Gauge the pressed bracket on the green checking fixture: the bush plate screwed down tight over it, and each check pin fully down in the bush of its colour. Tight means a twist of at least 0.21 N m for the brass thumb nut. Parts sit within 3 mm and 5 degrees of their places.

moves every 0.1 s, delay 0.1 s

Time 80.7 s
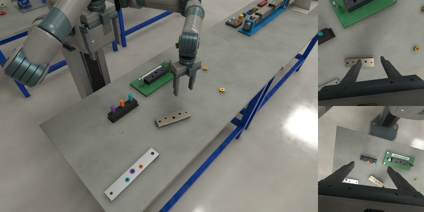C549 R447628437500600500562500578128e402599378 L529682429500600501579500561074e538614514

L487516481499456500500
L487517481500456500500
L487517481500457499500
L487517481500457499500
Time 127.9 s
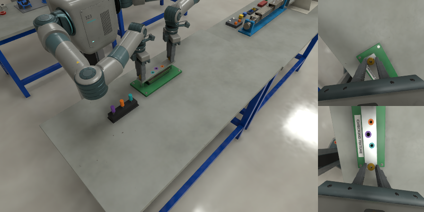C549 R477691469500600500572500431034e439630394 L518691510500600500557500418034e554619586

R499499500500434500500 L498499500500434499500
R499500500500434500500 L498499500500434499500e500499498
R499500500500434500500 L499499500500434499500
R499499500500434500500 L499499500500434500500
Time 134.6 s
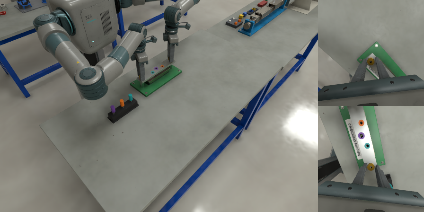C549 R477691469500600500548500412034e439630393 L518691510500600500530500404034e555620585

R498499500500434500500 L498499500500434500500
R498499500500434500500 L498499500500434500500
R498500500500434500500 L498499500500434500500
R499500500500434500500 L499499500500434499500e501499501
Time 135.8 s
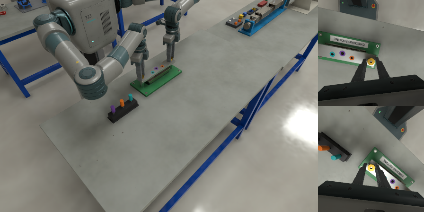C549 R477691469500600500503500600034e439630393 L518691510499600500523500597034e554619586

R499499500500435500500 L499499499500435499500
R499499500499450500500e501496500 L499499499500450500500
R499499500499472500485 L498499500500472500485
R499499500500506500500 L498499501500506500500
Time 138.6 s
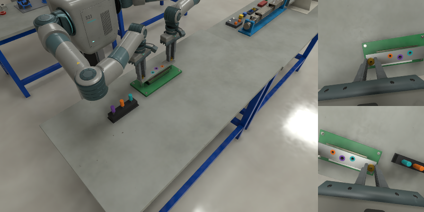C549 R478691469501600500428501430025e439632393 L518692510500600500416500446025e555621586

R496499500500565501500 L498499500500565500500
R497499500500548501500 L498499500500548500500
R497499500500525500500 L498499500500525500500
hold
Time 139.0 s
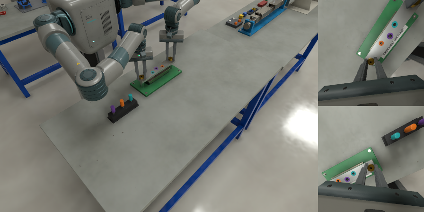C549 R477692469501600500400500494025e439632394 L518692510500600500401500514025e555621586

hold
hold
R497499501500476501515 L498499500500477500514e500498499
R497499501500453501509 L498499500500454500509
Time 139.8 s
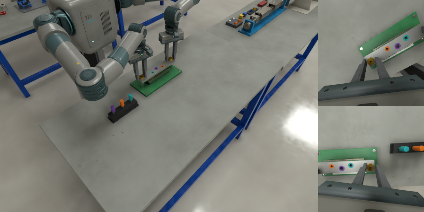C549 R477691469500600500423500436034e439632394 L518692510500600500412500453034e555621586

R499500500500434500500 L499499500500434500500e500498499
R499500500500434500500 L499499500500434500500
R499499500500434500500 L499499499500434500500
R498499500500434500500 L498499500500434500500
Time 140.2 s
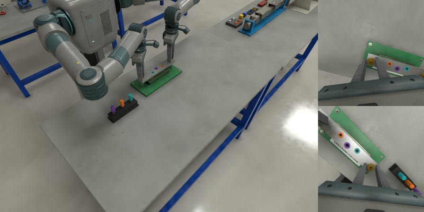C549 R477692469500600499496499400034e439631394 L518692510500600500476500403034e554620586

R498499500501434500500e498498498 L498499500500434500500e501500499
R499499500500434500500 L498499500500434500500
R499499500500434500500 L499499500500433500500e500497500
R499500500500433500500 L499499500500433500500
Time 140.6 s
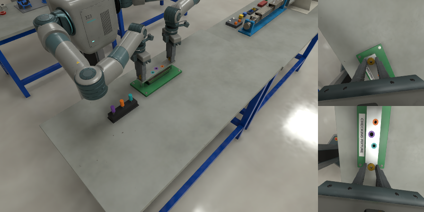C549 R477691469500600500578500438034e439630394 L518692510500600500564500424034e555620585

R499500500500433500500 L499499500500434500500
R499499500500434500500 L498499500499434500500e499500499
R498499500500434500500 L499499500500434499500
R498499500500434500500 L499499500500434499500
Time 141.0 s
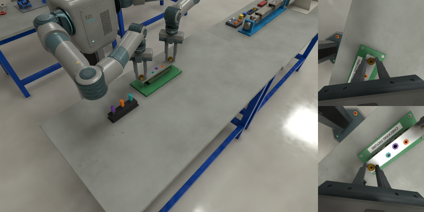C549 R477691469500600500599500517034e439630393 L518692510500600500600500497034e555620586

R498499500500434500500 L499499499500434500500e500498499
R499499499500434500500 L498499499500434500500
R499499500500434500500 L499498500500434500500
R499499500500434500500e499497499 L498498500500434500500
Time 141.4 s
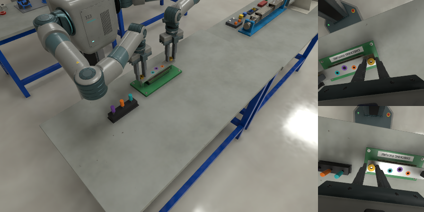C549 R477691469500600500562500578034e439631393 L518692509500600500576500565034e554619586

R499499500500434500500 L499499500500433500500
R499499500499434500500 L499499500500433499500
R499500500500433500500 L499499500500434499500e500499498
R499500500500437500500 L498499500500438500500
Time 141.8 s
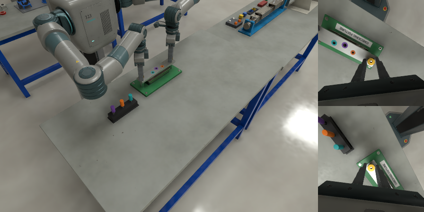C549 R477691469500600500473500596034e439630393 L518691510500600500492500600034e554619586

R499499500500454500500 L498499500500454500500
R498498500500478499485 L499499500500478500485
R498499500500513499500 L499499500500513500500
R498500500500542500500 L499499500500542500500e500498500
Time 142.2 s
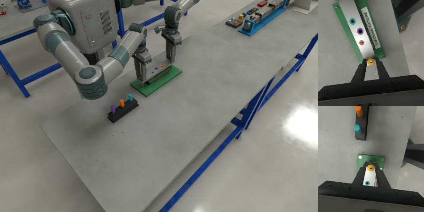C549 R477691469500600500430500572026e439630393 L518691510500600500446500584026e554619586

R498500500500560500500 L499499500500560500500
R498500500500565500492 L499499500500565500492
R499500500500566500500e500498500 L499499500500566500500
R499500499500566500500 L499499500500566500500
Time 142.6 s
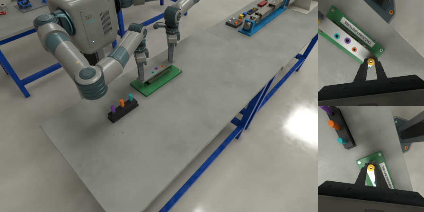C549 R477691469500600500485500599025e439631393 L518692510500600500505500600025e554619586

R499500499500567500500 L499499500500566499500e500500498
R499500499500567500500 L499499499500566499500
R499500498500566500500 L499499499500567500500
R498500498500566500500 L499499499500567500500e500499499
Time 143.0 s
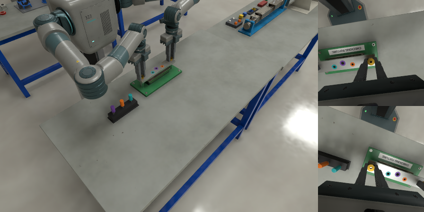C549 R477692469500600500571500570025e439630394 L518692510500600500584500555025e554620586

R498500498500566500500 L499499499500566500500
R498500498500567500500 L498499499500566500500
R498500498500567500500 L498499499500566500500
R498500498500567500500 L498499499500567500500e500501499
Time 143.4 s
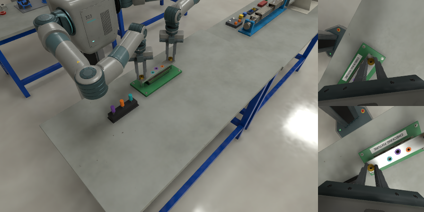C549 R477692469500600500600500505025e439631394 L518692510500600500599500485025e555620586

R497500498500566500500 L498499499500566500500
R497500498500566500500e498500498 L498499499500566500500
R497500498500566500500 L498499500500566500500
R497500498500566500500 L498499500500567500500e500501500
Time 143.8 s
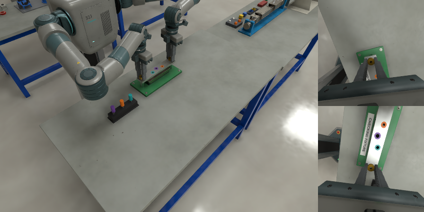C549 R477692469500600500562500422025e439631393 L518692510500600500546500411025e555620585

R496500498500566500500 L498499500500567500500
R496500499500567500500 L498499500500566500500
R496500499500567501500 L498499500500566500500e500502500
R496500499500566501500 L498499500500566500500
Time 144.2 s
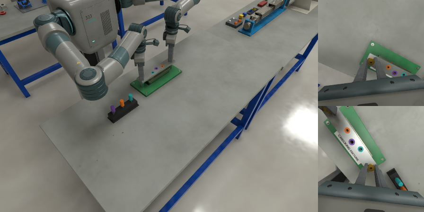C549 R478692469501600500483500401025e439632393 L518692510500600500464500407025e555621585

R496500499500566501500 L498499500500566500500e500499500
R496500500500566501500 L498499500500566500500
R496500500501566501500 L498499500500567500500
R497500500501562500500 L498499500500563500500e500502500
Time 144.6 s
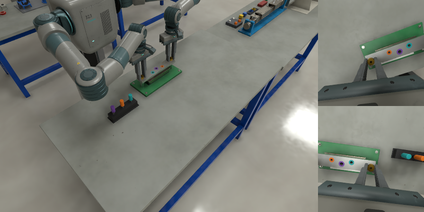C549 R477692469501600500416500446025e439632394 L518692510500600500407500464025e555621585

R497500500501543500500 L498499500500543500500
R497500500500521500500 L498499500500521500500
hold
hold
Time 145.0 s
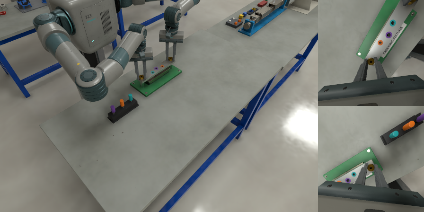C549 R477692469500600500400500492025e439633394 L518692510500600500401500512025e555621586

hold
R498499500500500500500
hold
hold
hold
R498499500500500500500
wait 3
R498499500500496500515 L498499500500497500515
R498499500500478500509 L498499500500482500509
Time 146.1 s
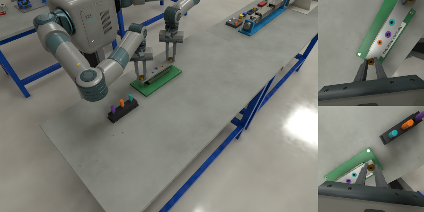C549 R477692469500600500400500492025e439633394 L518692510500600500401500512025e555621586

R498500500500458500500 L499499500500465500500
R498500500500444500500 L499499500500452500500
R499500500500437500500 L499499500500446500500e500499499
R499499500500435500500 L499499500500444500500
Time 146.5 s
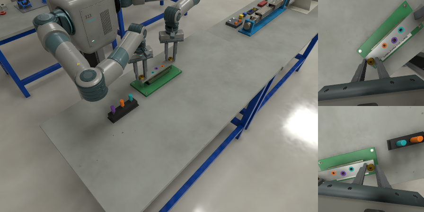C549 R477692469500600500418500443034e439633394 L518692510500600500405500468034e555621586

R499499500500434500500 L499499500500443500500
R498499500500434500500 L499499500500443500500
R499499500500434500500 L499499500500443500500e500500499
R499499500500434500500 L498499500500443500500
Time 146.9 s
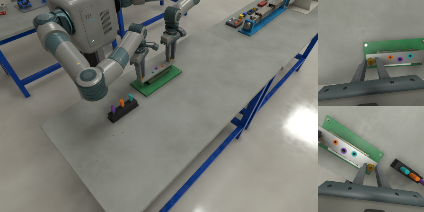C549 R477692469500600500476500403034e439632394 L518692510500600500442500418034e555621586

R499499500500434500500 L498499499500443500500
R498500500500433500500 L498499500500444500500e500499499
R498499500500433500500 L499499500500444500500
R499499500500434500500e500496500 L499499500500444500500
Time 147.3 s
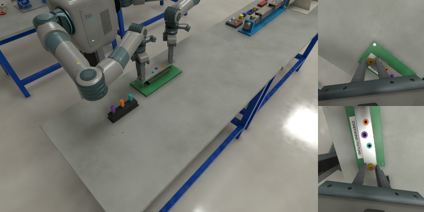C549 R477692469500600500565500424034e439632394 L518692510500600500519500402034e555621586

R499499500500434500500 L499499500500443500500
R499499500500434500500 L499499500500443500500
R498499500500434500500 L499499500500443499500e500498498
R499499500500434500500 L498499500500443499500
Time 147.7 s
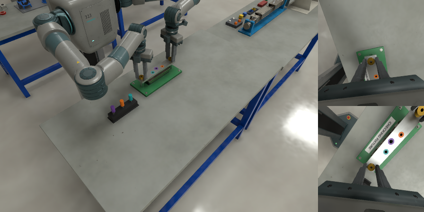C549 R477692469500600500600500497034e439631394 L518692510500600500579500438034e555621586

R499499500500434500500 L498499500500444499500
R499499500500434500500 L498499500500444500500
R499499500500434500500 L499499500500443500500e500500499
R499500500500434500500 L499499500499443500500
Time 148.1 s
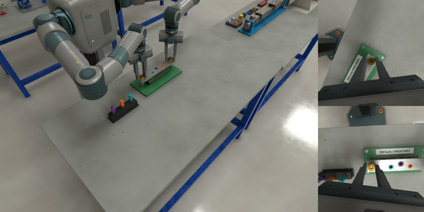C549 R477692469500600500569500572034e439631393 L518692510500600500600500505034e555621585

R498500500500433500500e499496499 L499499500499443500500
R498500500500433500500 L499499500500444500500e500498500
R499499500500434500500 L499499500500444500500
R499499500500434500500 L499499499500443500500
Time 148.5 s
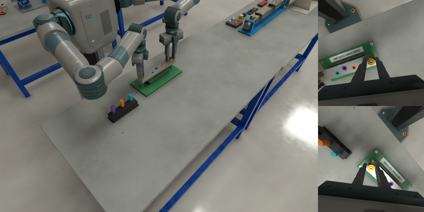C549 R477692469500600500492500600034e439629393 L518692510500600500572500570034e555620586

R499499500500435500500 L498500499500444500500
R499499500500450500500 L498499500500457500500
R499499500500472500481 L498499500500475500481
R498499500500505500500 L499499500500503500500e500499499
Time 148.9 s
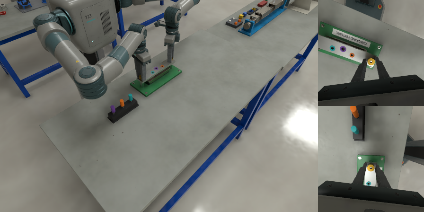C549 R477692469500600500429499570034e439629393 L518692510500600499518501598031e555621586

R498499500499534499500 L499499500500528500500e499497496
R498499500499552499500 L499499500500545499500
R498499500500559500500 L499499500500551499500
R498499500500560500500 L499499500500552500500
